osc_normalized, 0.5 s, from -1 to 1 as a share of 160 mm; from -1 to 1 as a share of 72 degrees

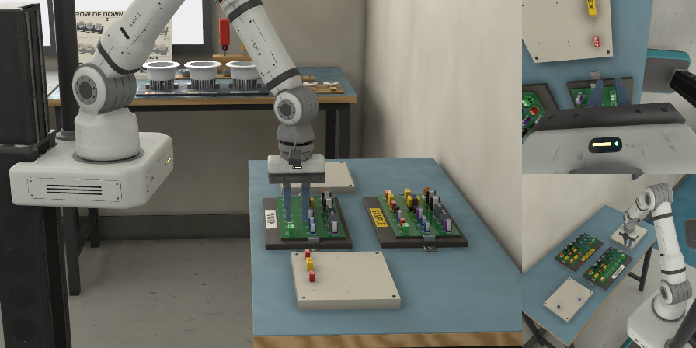R 516 -221 86, 1 0 -100, -99 -16 0, 22. Base. Camera 670 -1866 680, -13 95 -29, 99 13 -1

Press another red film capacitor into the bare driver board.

[0.174, -0.660, 0.001, 0.000, 0.000, 0.000, 0.61, 0.000, 0.000, 0.000]
